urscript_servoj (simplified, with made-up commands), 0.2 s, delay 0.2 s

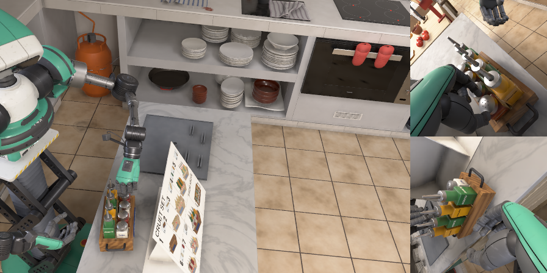R joints -52 67 24 126 121 -37 52, 323 -194 139, -2 100 -7, 68 -4 -74, 30, tips 15 24 125, 21 70 125, 4 69 125, -12 70 122, -28 72 109. L joints 62 38 -69 104 81 -63 -23, 426 3 128, 0 2 -100, -15 99 2, 16, tips 15 -25 124, 15 -69 126, 6 -43 75, -10 -40 66, -22 -39 60. Torso joints 348. Base. Camera 917 -818 1232, -19 73 -66, 94 32 9
right: servoj([-0.9045, 1.1710, 0.4180, 2.1962, 2.1116, -0.6444, 0.9026])
right: rq_move(175)
right: set_thumb([0.015, 0.024, 0.125])
right: set_index([0.021, 0.070, 0.125])
right: set_middle([0.004, 0.069, 0.125])
right: set_ring([-0.012, 0.070, 0.122])
right: set_little([-0.028, 0.072, 0.109])
left: servoj([1.0805, 0.6580, -1.1997, 1.8216, 1.4067, -1.1062, -0.3962])
left: rq_move(212)
left: set_thumb([0.015, -0.025, 0.124])
left: set_index([0.015, -0.069, 0.126])
left: set_middle([0.006, -0.043, 0.075])
left: set_ring([-0.010, -0.040, 0.066])
left: set_little([-0.022, -0.039, 0.060])
set_torso([0.348])
set_base([0.000, 0.000, 0.0000])

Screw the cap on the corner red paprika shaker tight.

right: servoj([-0.9053, 1.1704, 0.4212, 2.1966, 2.1118, -0.6460, 0.9042])
right: set_thumb([0.015, 0.024, 0.124])
right: set_little([-0.028, 0.071, 0.109])
left: servoj([0.9102, 0.5970, -1.1303, 2.0708, 0.6224, -1.3697, 0.7689])
left: rq_move(230)
left: set_thumb([0.015, -0.029, 0.124])
left: set_index([0.015, -0.064, 0.125])
left: set_middle([0.006, -0.043, 0.074])
left: set_ring([-0.011, -0.040, 0.066])
left: set_little([-0.021, -0.039, 0.059])
set_base([0.000, 0.000, -0.0004])
